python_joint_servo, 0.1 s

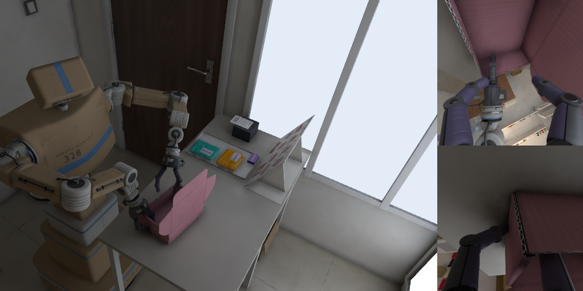R joints 94 -1 -105 87 -72 -20 94, 456 -45 19, 38 4 -92, 10 99 8, 2, tips 0 -7 142, 0 11 146. L joints 77 40 -67 107 -57 -3 -39, 462 76 148, 28 -70 -66, 92 0 38, 69, tips 0 43 146, 0 -43 147. Torso joints 422. Base. Camera 1019 -741 1297, -29 69 -66, 88 47 10
right.servo_j([1.649, -0.015, -1.825, 1.514, -1.262, -0.347, 1.639])
right.gripper.move(0.002)
right.move_thumb(0.000, -0.007, 0.142)
right.move_index(0.000, 0.011, 0.146)
left.servo_j([1.348, 0.702, -1.169, 1.863, -0.994, -0.047, -0.673])
left.gripper.move(0.069)
left.move_thumb(0.000, 0.043, 0.146)
left.move_index(0.000, -0.043, 0.147)
torso.move(0.422)
base.move(0.000, 0.000, 0.000)

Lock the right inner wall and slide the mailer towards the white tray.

right.servo_j([1.681, -0.012, -1.860, 1.568, -1.248, -0.329, 1.696])
right.gripper.move(0.000)
right.move_thumb(0.000, 0.019, 0.125)
right.move_index(0.000, -0.029, 0.118)
left.servo_j([1.482, 0.782, -1.234, 1.994, -1.081, -0.024, -0.790])
left.move_index(0.000, -0.042, 0.147)
torso.move(0.419)
